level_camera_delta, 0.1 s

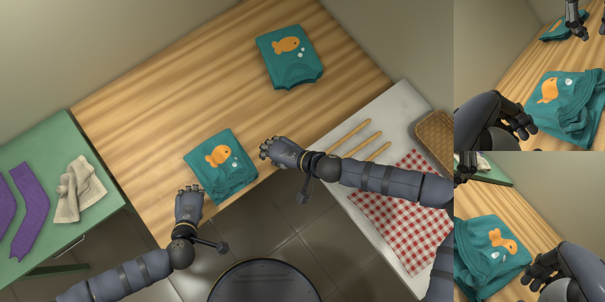R 133 1092 270, -22 97 12, -83 -25 50, 19, tips 15 30 124, 21 64 125, 4 64 125, -13 64 122, -28 66 109. L -78 1092 142, 4 97 24, -9 25 -97, 18, tips 15 -31 125, 21 -64 125, 4 -64 125, -12 -64 122, -28 -66 109. Base. Camera 1990, 0 96 26, 100 0 0

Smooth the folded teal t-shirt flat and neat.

R476501500494501499493t501508498i499495499m500498499r500498500l501498500 L507501522496495496493t501492497i500505499m500502500r500503500l501503500 B500500500
